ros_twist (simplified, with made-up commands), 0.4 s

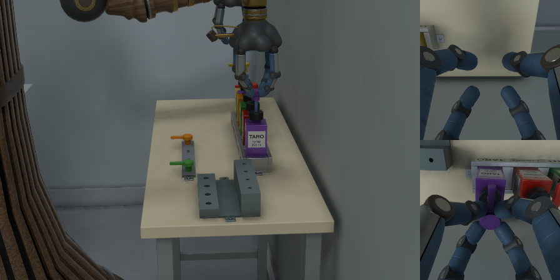R 636 -124 214, 2 0 -100, 69 72 1, 22, tips 0 -19 178, 19 1 178, -1 23 178, -22 0 178. L 618 413 247, -1 0 -100, -70 71 0, 50, tips 0 35 178, 35 0 178, 0 -35 178, -35 1 178. Base. Camera 458 -1734 656, 3 94 -34, 100 -4 -1

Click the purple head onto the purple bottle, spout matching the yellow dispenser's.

right_twist: {linear: {x: -0.001, y: 0.001, z: -0.023}, angular: {x: 0.00, y: 0.00, z: 0.00}}
right_gripper: {position: 0.007}
right_thumb: {thumb_x: 0.000, thumb_y: 0.003, thumb_z: -0.003}
right_index: {index_x: -0.004, index_y: -0.001, index_z: -0.004}
right_middle: {middle_x: 0.002, middle_y: -0.003, middle_z: -0.003}
right_ring: {ring_x: 0.006, ring_y: -0.004, ring_z: -0.008}
left_twist: {linear: {x: -0.001, y: 0.000, z: 0.000}, angular: {x: 0.00, y: 0.00, z: 0.00}}
left_gripper: {position: 0.050}
left_thumb: {thumb_x: 0.000, thumb_y: 0.000, thumb_z: 0.000}
left_index: {index_x: 0.000, index_y: 0.000, index_z: 0.000}
left_middle: {middle_x: 0.000, middle_y: 0.000, middle_z: 0.000}
left_ring: {ring_x: 0.000, ring_y: 0.000, ring_z: 0.000}
cmd_vel: {linear: {x: 0.000, y: 0.000}, angular: {z: 0.000}}
